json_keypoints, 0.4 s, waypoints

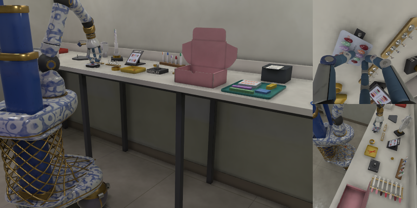R 507 -58 840, 18 -8 -98, 90 -39 20, 19, tips 0 -35 146, 8 4 147, -7 4 147. Base. Camera -1297 -922 1153, 92 24 -30, 24 -97 -1
{"arm": {"points": [485.0, -48.1, 957.1, 489.3, -50.3, 835.7, 524.0, -65.4, 843.3], "thumb": [0.0, -34.6, 146.5], "index": [7.5, 4.3, 147.0], "middle": [-7.4, 4.4, 147.1]}, "base": [0.0, 0.0, 0.000]}

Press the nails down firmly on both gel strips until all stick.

{"arm": {"points": [487.2, -48.6, 952.4, 490.0, -50.0, 830.9, 525.0, -65.3, 838.1], "thumb": [0.0, -38.0, 146.8], "index": [7.1, 4.3, 147.0], "middle": [-6.8, 4.2, 146.9]}}
